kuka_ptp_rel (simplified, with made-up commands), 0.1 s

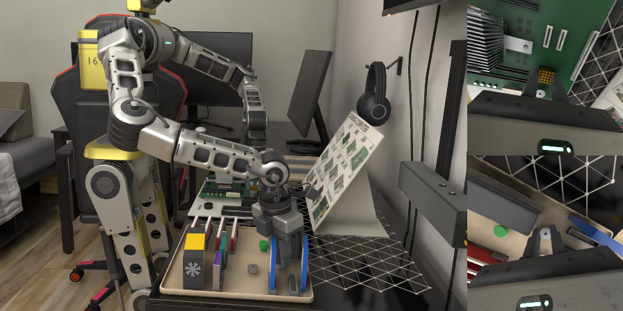R joints 25 55 -39 75 67 -67 -33, 444 -418 786, 13 11 -98, 63 -78 0, 21. L joints 67 16 -105 91 -113 70 -10, 374 27 800, 0 0 -100, 100 -2 0, 24. Torso joints 477. Base. Camera 392 -1267 1228, -6 97 -25, 100 7 2

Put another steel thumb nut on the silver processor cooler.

R: GRIP(0.4)
L: PTP_REL {A1 -0.19, A2 0.06, A3 -0.10, A4 -0.19, A5 -0.14, A6 -0.22, A7 -0.14}
L: GRIP(0.2)
